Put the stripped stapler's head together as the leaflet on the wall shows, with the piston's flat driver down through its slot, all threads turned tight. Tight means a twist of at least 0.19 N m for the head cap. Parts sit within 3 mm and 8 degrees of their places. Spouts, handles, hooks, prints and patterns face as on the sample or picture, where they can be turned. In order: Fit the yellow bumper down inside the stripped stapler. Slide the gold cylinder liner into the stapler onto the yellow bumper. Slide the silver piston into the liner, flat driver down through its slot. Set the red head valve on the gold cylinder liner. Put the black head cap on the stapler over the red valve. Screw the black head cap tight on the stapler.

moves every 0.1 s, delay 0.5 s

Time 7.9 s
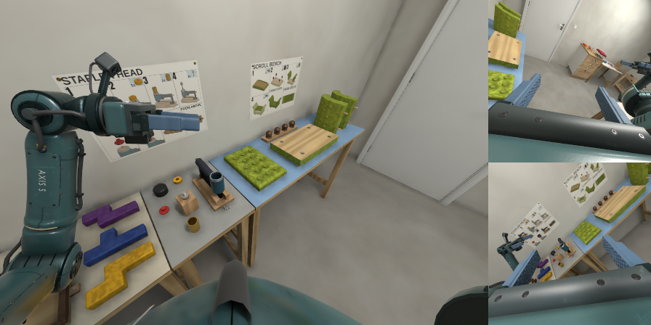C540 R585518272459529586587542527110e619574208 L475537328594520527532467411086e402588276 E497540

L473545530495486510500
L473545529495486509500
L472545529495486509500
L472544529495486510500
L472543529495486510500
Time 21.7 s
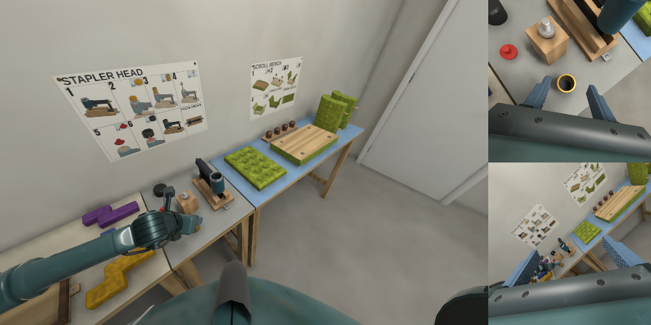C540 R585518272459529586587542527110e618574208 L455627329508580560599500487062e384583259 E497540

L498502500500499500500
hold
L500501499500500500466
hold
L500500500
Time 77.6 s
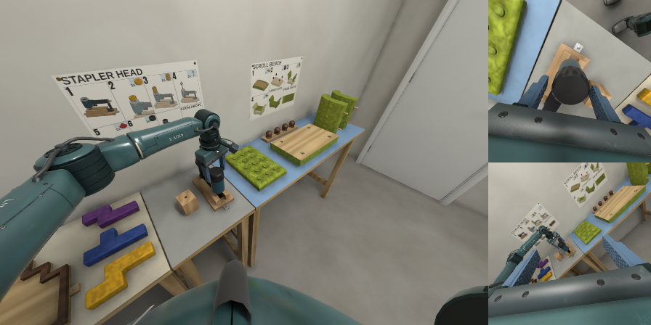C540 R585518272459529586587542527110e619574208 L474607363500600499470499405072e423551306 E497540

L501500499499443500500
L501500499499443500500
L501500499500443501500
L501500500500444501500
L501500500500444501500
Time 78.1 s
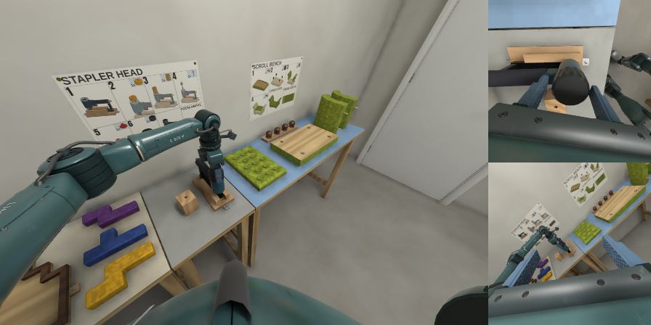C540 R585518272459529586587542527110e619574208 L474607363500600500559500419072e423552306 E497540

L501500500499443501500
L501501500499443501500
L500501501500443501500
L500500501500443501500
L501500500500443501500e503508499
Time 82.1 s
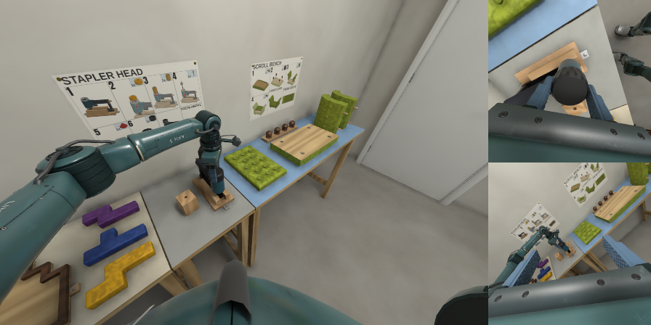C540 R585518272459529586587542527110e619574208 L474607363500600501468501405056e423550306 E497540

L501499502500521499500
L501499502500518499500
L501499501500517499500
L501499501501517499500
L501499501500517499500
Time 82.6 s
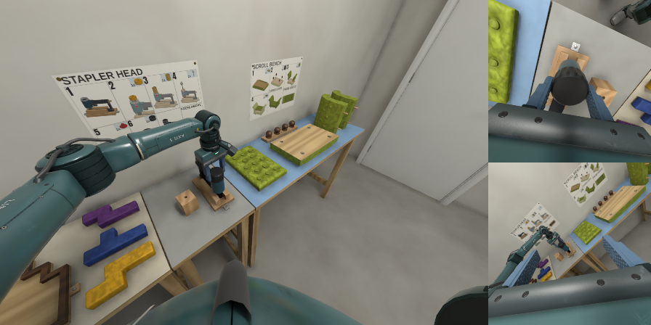C540 R585518272459529586587542527110e619574208 L474607363500600500424500435056e423550306 E497540

L501499502500517499500
L501499502501514499500
L501499501501510499500
L501499501500507499500
L501499501500507499500
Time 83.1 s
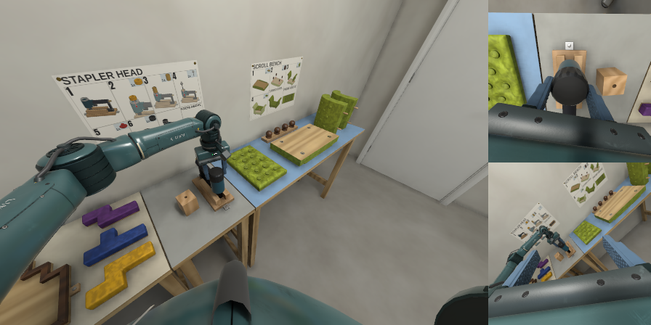C540 R585518272459529586587542527110e619574208 L474607363499600500407499462056e424549306 E497540

L501499501500507499500
L501499501500506499500
L500500500500500500500
hold
hold
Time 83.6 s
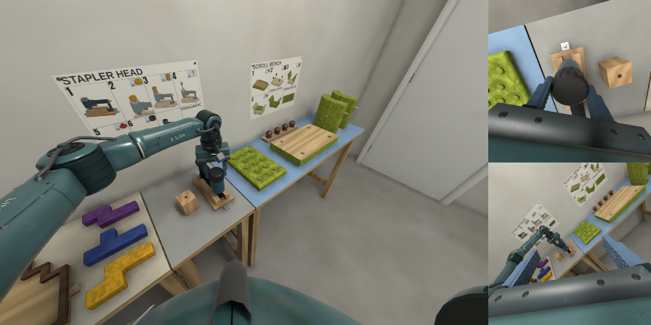C540 R585518272459529586587542527110e619574208 L474607363499600500402499480056e424549307 E497540

hold
hold
hold
L500500500500502500500
L500500500500505500500
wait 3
L500500500500504500523
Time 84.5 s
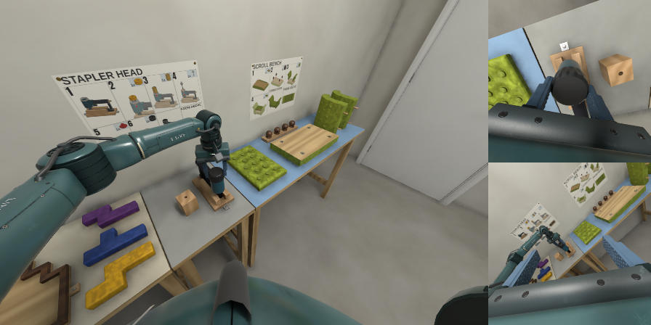C540 R585518272459529586587542527110e619574208 L474607363499600499401499484056e424549307 E497540

hold
hold
hold
hold
hold
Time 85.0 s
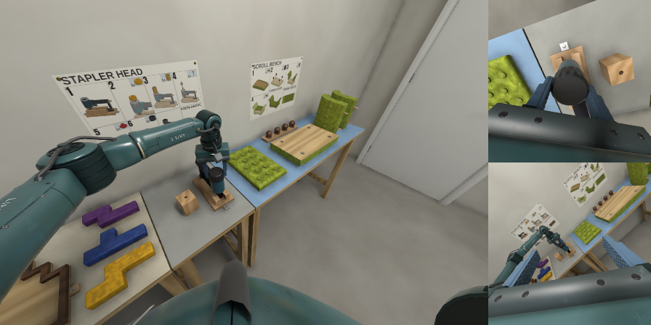C540 R585518272459529586587542527110e619574208 L474607363499600500401499487061e424549307 E497540

L500493500
L500480500
L500469500503500499500
L500464499508500498500
L498465494513500497500
L497471488516499496500
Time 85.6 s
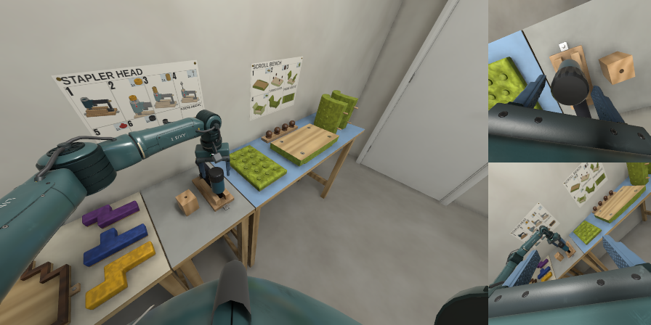C540 R585518272459529586587542527110e619574208 L474607363499600500401499489079e424548307 E497540

L496477482518499496500
L495481478519500496500
L495484477517501496500
L495487478515500496500
L496492484510500497500
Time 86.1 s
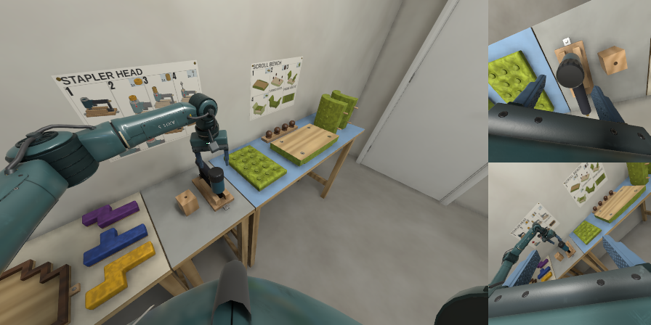C540 R585518272459529586587542527110e619574208 L474589361503599517401505489079e412541303 E497540

L499497492
L500500498501500500500
L501500501500500500500
L500500500
hold
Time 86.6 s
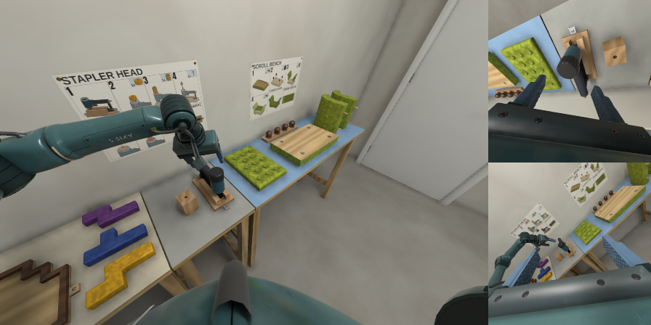C540 R585518272459529586587542527110e619574208 L471582350510590543401515492079e396540294 E497540

hold
hold
hold
hold
hold
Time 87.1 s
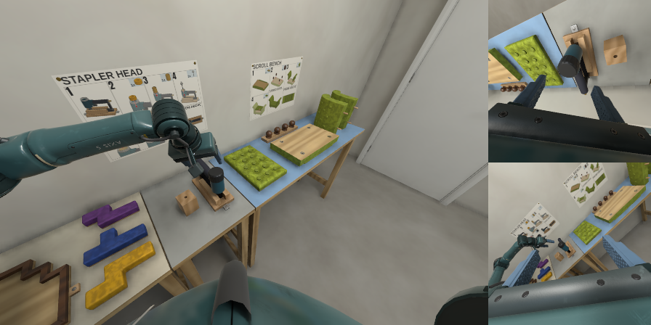C540 R585518272459529586587542527110e619574208 L471581349511589545402516492079e395540294 E497540

hold
hold
hold
hold
hold
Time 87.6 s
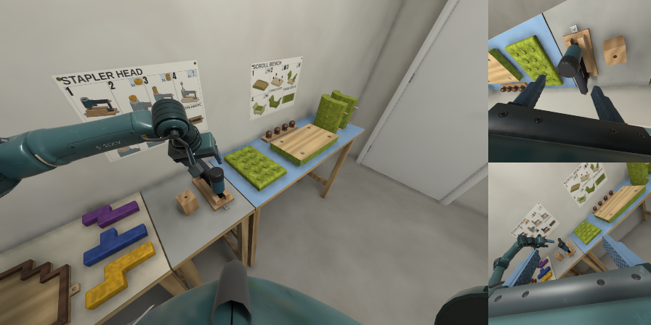C540 R585518272459529586587542527110e619574208 L471581349511589545402516492079e395540294 E497540

hold
hold
hold
hold
hold
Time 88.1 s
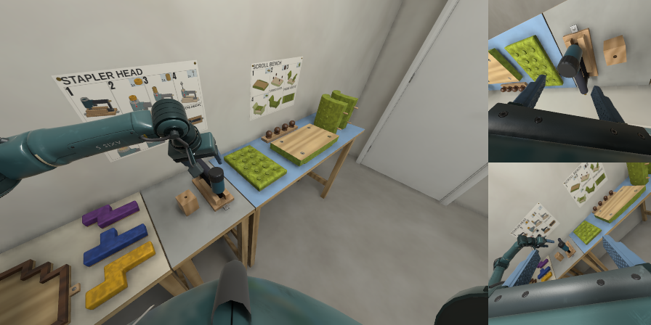C540 R585518272459529586587542527110e619574208 L471581349511589545402516492079e395540294 E497540

done
